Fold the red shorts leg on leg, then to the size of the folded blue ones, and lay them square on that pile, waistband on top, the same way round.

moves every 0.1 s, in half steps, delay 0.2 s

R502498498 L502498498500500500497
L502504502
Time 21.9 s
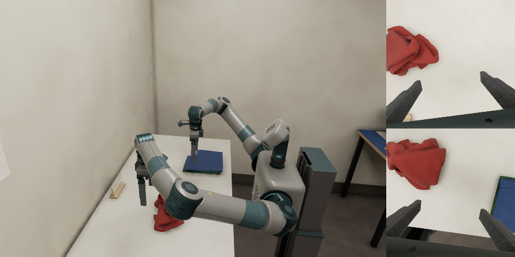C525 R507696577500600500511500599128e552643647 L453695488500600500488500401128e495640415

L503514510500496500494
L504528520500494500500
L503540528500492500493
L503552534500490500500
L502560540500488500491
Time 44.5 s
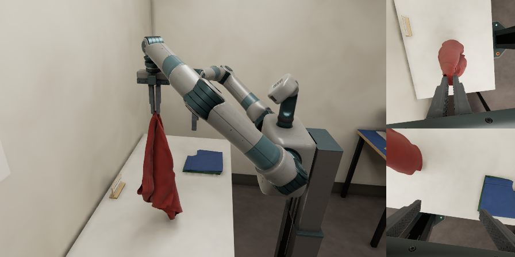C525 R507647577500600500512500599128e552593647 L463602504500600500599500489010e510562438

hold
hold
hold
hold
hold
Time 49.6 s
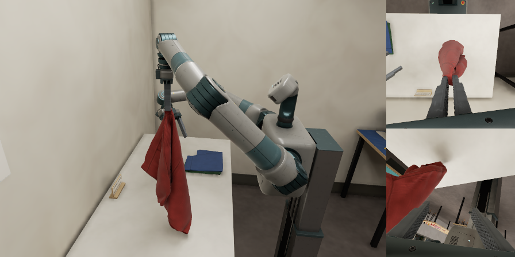C525 R484666576537561430576523561092e540623648 L475599508500600500500500400010e512560436

R480512498484516483500 L512496501500536500500e505496506
R480512498484516483495 L512496499500536500500e498500504
R478512498484516483500 L512496499500534500500e494506505
R478512498487516485500 L510496499500534500500
R480512498487514485500 L510496499500532500500
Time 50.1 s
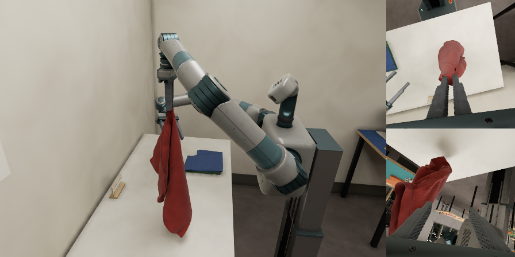C525 R479670576535547419586519548082e538630647 L477599508500600500472500404010e513559435

R480510498487514485496 L510496499500532500500
R482510498487514485500 L512496499500532500500
R482510498487514485500 L510496499500530500500
R482510498487514487500 L510496499500530500500
R482508498489512487496 L508496499500528500500
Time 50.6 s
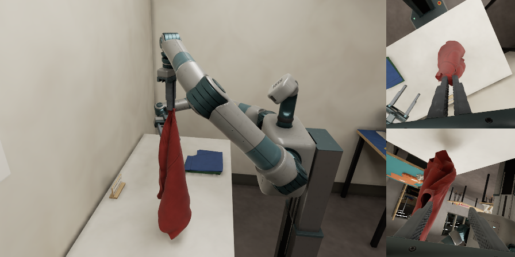C525 R474672576531535412592513538078e537636646 L479599509500600500451500413010e512560435

R484508498489512489500 L508498499500526500500
R486506497489510489500 L508498499500526500500
R486508499489510489500 L508498497500524500500e494506505
R488506499491510489500 L508496497500522500500e496504504
R488506499491510491500 L508496497500520500500
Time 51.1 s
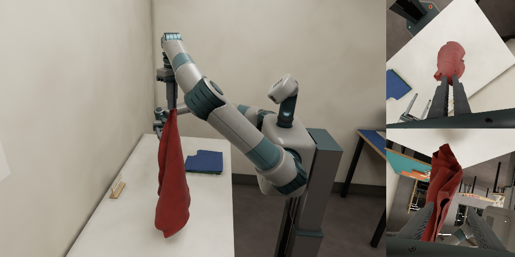C525 R470675576527526407595508530074e536640646 L480598509500600500436500423009e510562435

R490504499493510491497 L508496499500518500500
R490504499493508493500 L506498499500518500500
R492504497493506493500 L506498499500516500500
R492504497493506495500 L506498497500514500500
R494502497495506494500 L506496497500512500500
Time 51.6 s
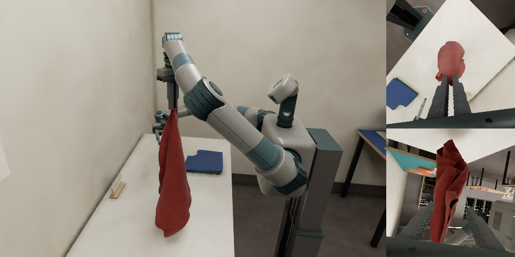C525 R467676577522518404597503523071e536643645 L481598510500600500426500433009e510562435

hold
L504496496
hold
hold
hold
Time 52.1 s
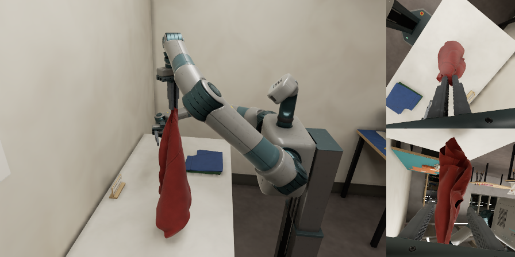C525 R466677577519514403598500520071e536645645 L481598510500600500421500439009e509563436

hold
R504498496
R506496495 L506498495
hold
R504496496
hold
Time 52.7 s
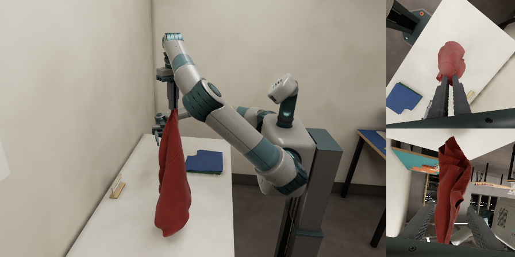C525 R466677577519514403598500520071e536645645 L481599510500600500421500439009e509563435

hold
hold
hold
hold
hold
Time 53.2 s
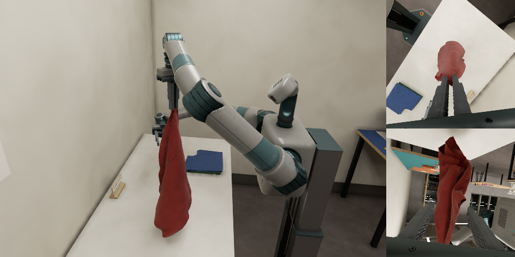C525 R466677576519514403598500520071e536645645 L481599510500600500421500439009e509563435

hold
hold
hold
hold
hold
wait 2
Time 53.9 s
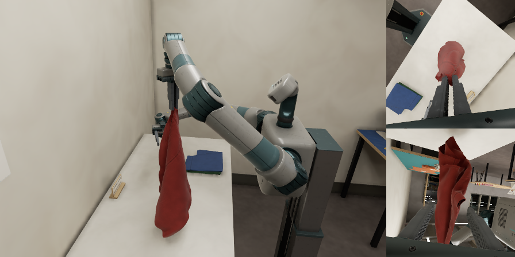C525 R466677576519514403598500520071e536645645 L481599510500600500421500439009e509563435

hold
hold
hold
R513492491502502500500
R523488484504504500500e520482516
R536482475508508501500
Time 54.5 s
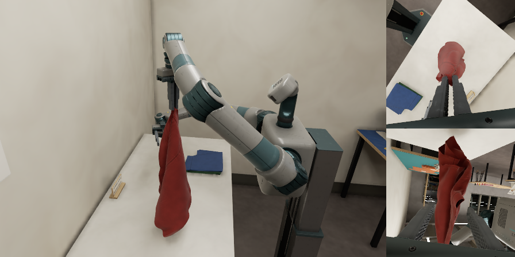C525 R466677576519514403598500519071e536645645 L481599510500600500421500439009e509563435

R545480466510512501503
R552478459512514501500
R556480453514516501500
R555484447516518502500
R553486443518518502504
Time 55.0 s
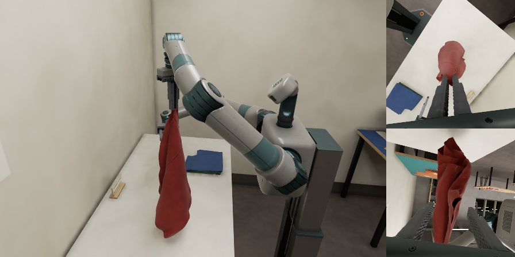C525 R473674571513520403599499513074e545640652 L481599510500600500421500439009e509563435

R548490437520520502500
R540494436520520500500
R530498433520520500500e523464510
R520500434518520500500
R510502433514516501500
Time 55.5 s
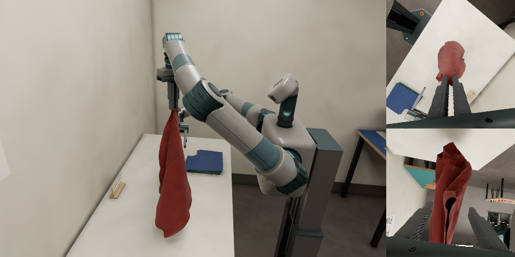C525 R483672558498534406600499498078e559633659 L481599510500600500421500439009e509563435

R504506433510510501500
R500514434
R496520436
R496524440
R497526446
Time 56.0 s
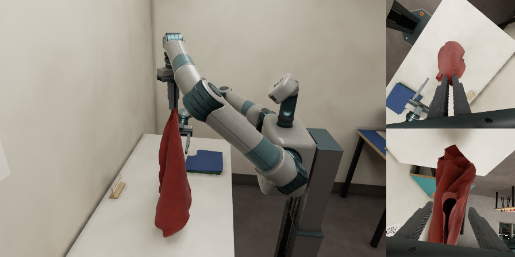C525 R484674545491541409600500491078e555629657 L481599510500600500421500439009e509563435

R497524452e462506479 L504496498
R500520460
R502512474
hold
hold
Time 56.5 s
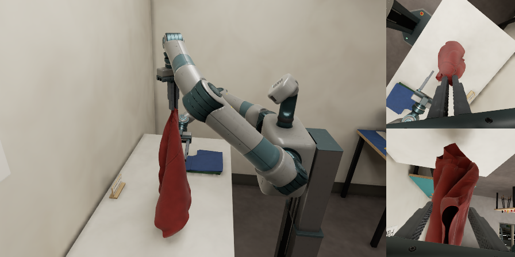C525 R483679536491541409600500491078e548630654 L481599510500600500421500439009e509563436

hold
R502498498
R502498498500500500484
hold
hold
hold
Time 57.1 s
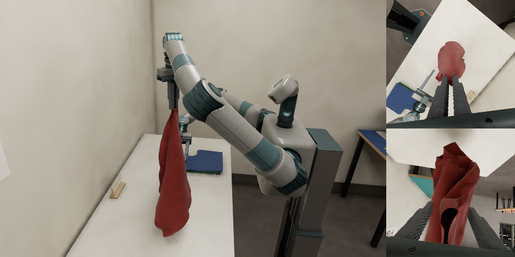C525 R483680535491541409600500491062e548630654 L481599510500600500421500439009e509563436

R502498498500500500484
hold
R502498498500500500486
hold
hold
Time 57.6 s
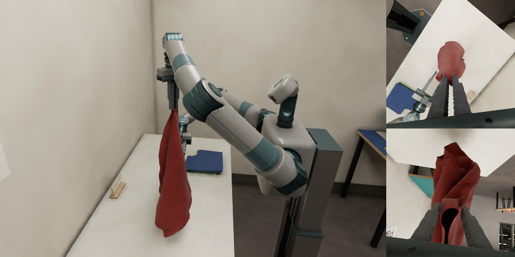C525 R482680536491540409600500491032e548631654 L481599510500600500421500439009e509563436

hold
R504498496500500502490
R504498496500500502490
R504498498500500500495
R502498498
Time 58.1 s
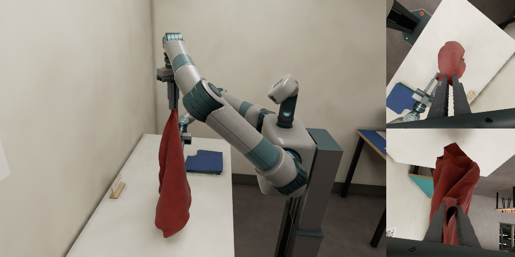C525 R483680535491540409600500491022e548631654 L481599510500600500421500439009e509563436

hold
hold
hold
R502498498500500500491
R504498498500500500491
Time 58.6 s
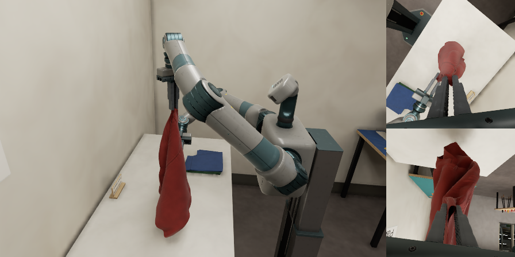C525 R482680535491540409600500491017e548631654 L481599510500600500421500439009e509563436

R504498498500500502495
hold
hold
hold
hold
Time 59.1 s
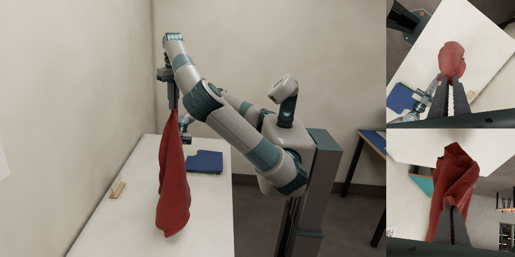C525 R483680535491540409600500491003e548631654 L481599510500600500421500439009e509563436

hold
hold
hold
hold
hold
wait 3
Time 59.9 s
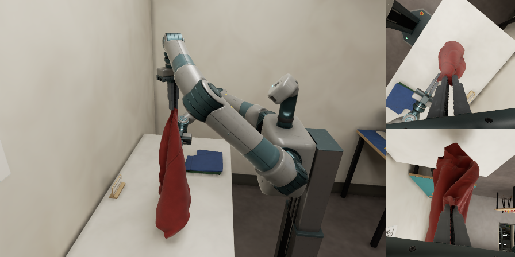C525 R483680535491540409600501491003e548631654 L481599510500600500421500439009e509563436

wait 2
R500494500502500500500 L501496494500496500500
R500490504504500500500 L501494492500494500500
R501486508506500499500 L499492490500490500500
R501482508508502499500 L499490488500486500500
R501482510510500499500 L499490486500484500500
R501480512510500499500 L499490486500482500500
R501478514510500499500 L498490484500480500500
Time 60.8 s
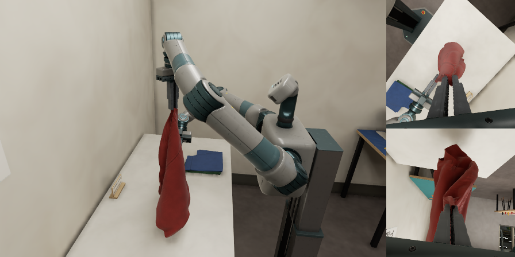C525 R482677537491544410600500490003e549627654 L480598508500600500425500434009e510562435

R500474516510500499500 L497488484500478500500
R500474518512500499500 L496488482500476500500e508492495
R500472518512500499500 L496488482500474500500e510490497
R500470518514500499500 L496488482500474500500
R500468518514500499500 L496488480500472500500
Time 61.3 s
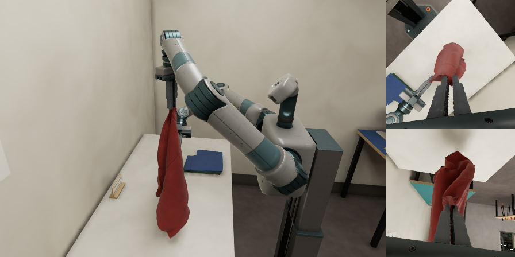C525 R482673541491549413600500490003e550622654 L479596506500600500435500424009e511562434

R500466520516500498500 L494488480500472502500
R500466522516500498500 L494490478500470502500
R498466522516500498500e503452490 L494492480500468500500e514486495
R498464522516500498500 L494492480500466500500e522480496
R498462524516500498500 L494492480500466500500e522480498
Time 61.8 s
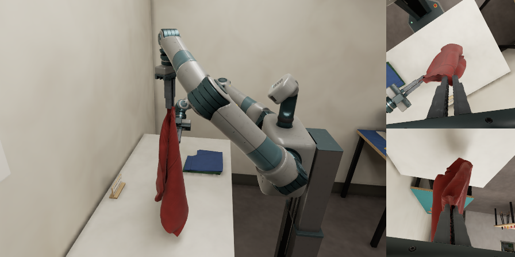C525 R481667546492559419600500490003e552612653 L477594502500600500453500412009e513559432

R498462524518502498500 L494494480500466502500e516486497
R498462524518500498500 L494494478500464500500e510494495
R498462522520500498500 L492498479500464500500e506496495
R498462522520500498500 L490500479500462500500e504498496
R498462524520500498500 L492502479500462500500e503498494
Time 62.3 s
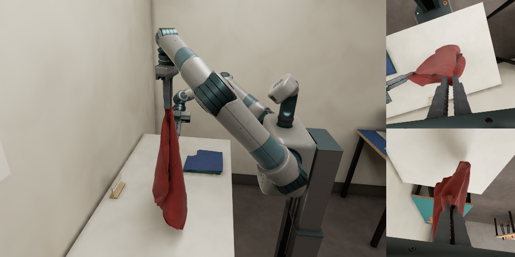C525 R480660551493568427599500490003e553603651 L476594499500600500476500403010e517556430

R498462524518500498500 L492502481500462500500e506498495
R498462524518500498500 L494504480500462500500
R498464524520500498500 L494506480500460500500
R498464522520502498500 L492510481500460502500
R496466522520502498500 L492512481500460502500
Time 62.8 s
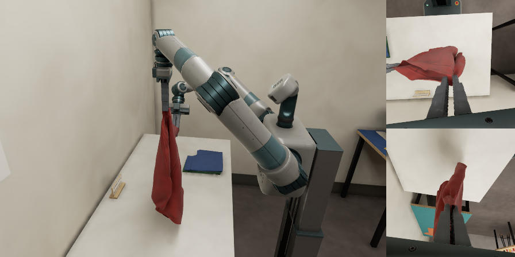C525 R480653556493576435599500490003e554596649 L474595496500600500500500400010e518555429

R496466520520500498500 L492514483500460500500
R498468520520500498500 L492516483500460500500
R498470520520500498500 L493520485500460500500
R498472520520500498500 L493522485502460500500e501500492
R498472520520500498500 L493524485502460500500
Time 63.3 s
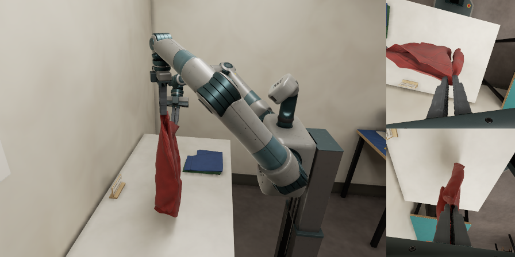C525 R478646561494585448599500489003e553587644 L471598493500600500531500405010e519555426

R498474518520500498500 L493526485502460500500
R498474518520502498500 L493528485500460500500
R496476518520502498500 L493530487500460500500
R496478516520500498500 L493532489500462500500
R496480516520500498500e489466467 L495534490500462500500
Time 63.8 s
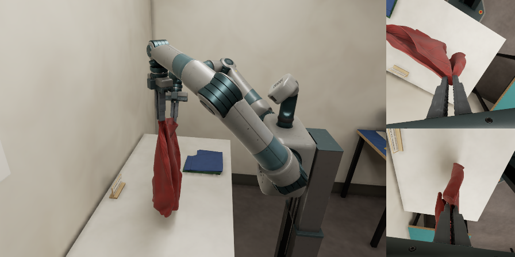C525 R477642565495591458599500489003e553581640 L469604491500600500554500416010e520554424

R497482514520500498500 L495536490500462500500
R497482514520500498500 L495536490500462502500
R497482512518500498500 L495536490500464502500
R499484512518500498500 L495536490500466500500
R497486510516500498500e482490478 L493536493500466500500
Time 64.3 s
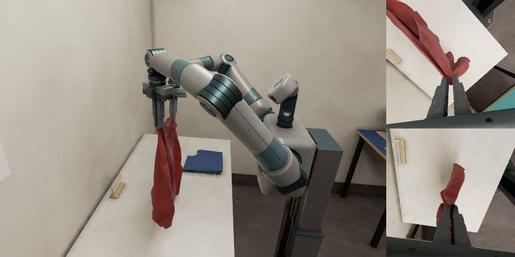C525 R476638569497596471599500489003e551575634 L467611489500600500575500433010e520555422

R497488510516500498500e480496482 L493536495500466500500
R497488508516500498500e478500482 L495536494500468500500
R499490508516500498500 L496534496500470500500
R499488508516500498500 L498534496500470500500
R499488506514502499500 L498532496500472500500
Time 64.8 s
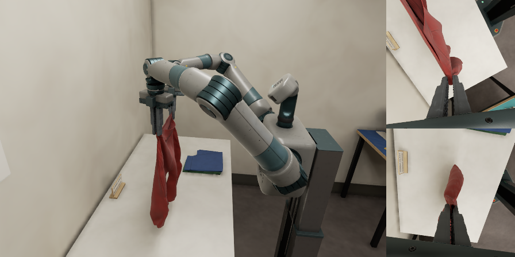C525 R475636571498599483599500489003e548572629 L466620488500600500589500455009e519556421

R499488506514502499500 L498532496500472500500
R498490504512500499500 L498530496500476502500
R498492504512500499500 L498530496500476502500
R498492504510500499500 L498526498500478502500
R498492504510500501500 L498524498500480500500e484514500
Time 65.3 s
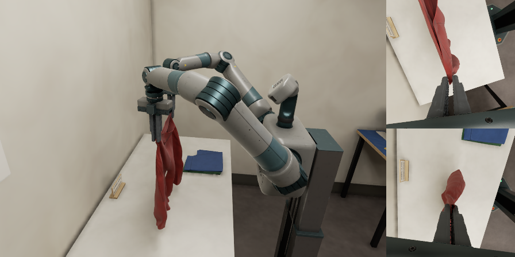C525 R474634573499600492599500489003e546569625 L464627488500600500596500472009e519556421

R500492502508500501500 L498522498500482500500
R500492502508500499500 L500520498500484500500
R500494502508500499500 L500516498500486500500
L500514500500488500500
R502496500504500500500
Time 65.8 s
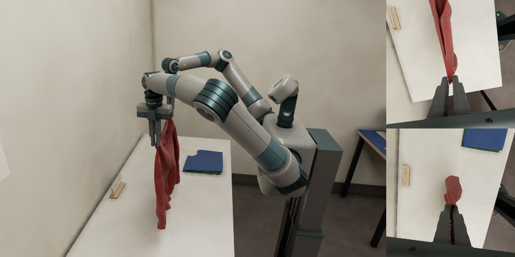C525 R473633574500600498599500489003e545567622 L464632488500600500599500485009e517558421

L502504500
L504500498500498500500
hold
hold
hold
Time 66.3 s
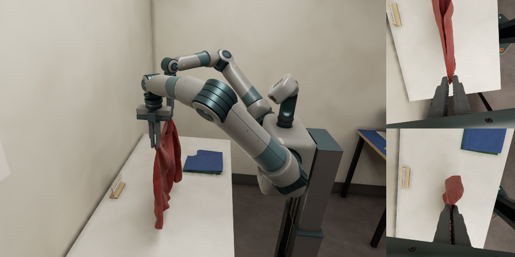C525 R473633574500600500599500489003e545566621 L463633488500600500599500488009e517558421

hold
hold
hold
hold
hold
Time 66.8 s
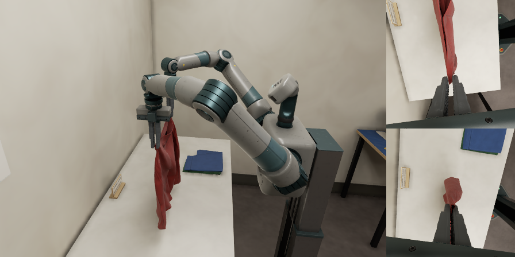C525 R473633574500600500599500489003e545566621 L463633488500600500599500488009e517558421

hold
hold
hold
hold
hold
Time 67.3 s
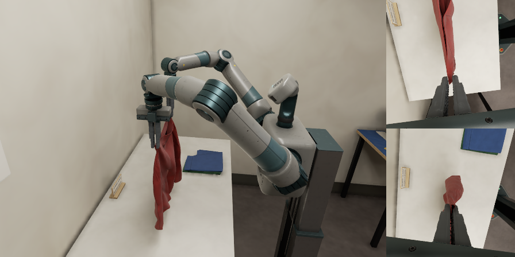C525 R473633574500600500599500489003e545566621 L463633488500600500599500488009e517558421

hold
hold
hold
hold
hold
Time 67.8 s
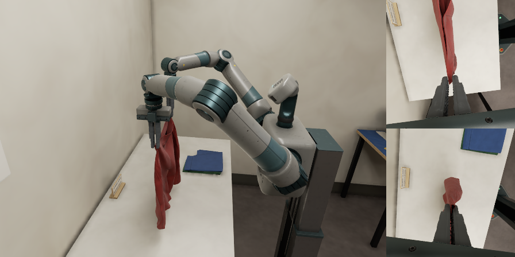C525 R473633574500600500599500489003e545566621 L463633488500600500599500488009e517558421

hold
hold
hold
hold
hold
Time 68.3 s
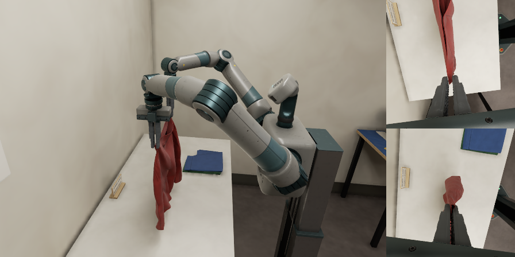C525 R473633574500600500599500489003e545566621 L463633488500600500599500488009e517558421

hold
hold
hold
hold
hold
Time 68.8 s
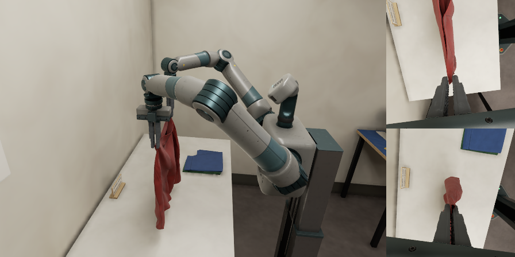C525 R473633574500600500599500489003e545566621 L463633488500600500599500488009e517558421

hold
hold
hold
hold
hold
